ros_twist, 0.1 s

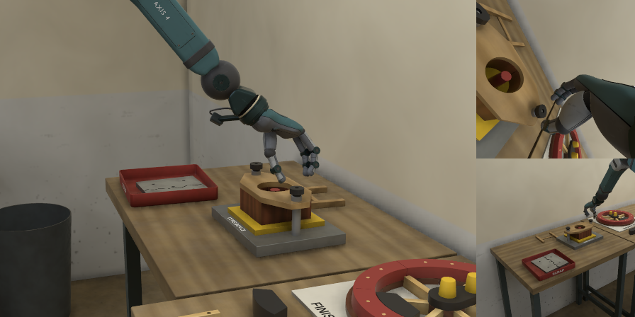R 651 -408 1007, 2 -36 -93, 97 -20 10, 46, tips 15 17 124, 23 78 126, 6 78 126. Base. Camera -231 -1350 1361, 60 76 -24, 79 -62 0

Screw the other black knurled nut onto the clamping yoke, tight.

twist: {linear: {x: -0.002, y: -0.001, z: -0.010}, angular: {x: -0.52, y: 0.09, z: 0.49}}
gripper: {position: 0.043}
thumb: {thumb_x: 0.005, thumb_y: 0.025, thumb_z: -0.005}
index: {index_x: 0.000, index_y: 0.000, index_z: 0.000}
middle: {middle_x: 0.000, middle_y: -0.009, middle_z: -0.005}
cmd_vel: {linear: {x: 0.000, y: 0.000}, angular: {z: 0.00}}
